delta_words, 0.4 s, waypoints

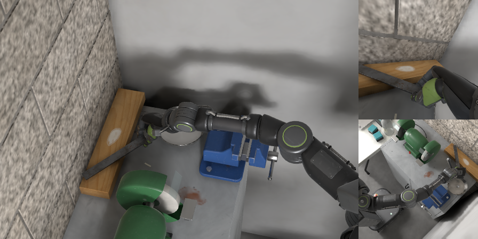R -160 1473 1028, -38 89 -24, -51 2 86, 10, tips 16 32 113, 19 67 113, 6 51 61, -12 47 55, -26 45 51. Camera 2421, -3 80 60, 100 3 0

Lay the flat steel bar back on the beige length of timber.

R right 6 down 3 away 15 tipaway 1 cw 1 tipright 2 close 10t507532485i505473491m500500500r500500500l500500500
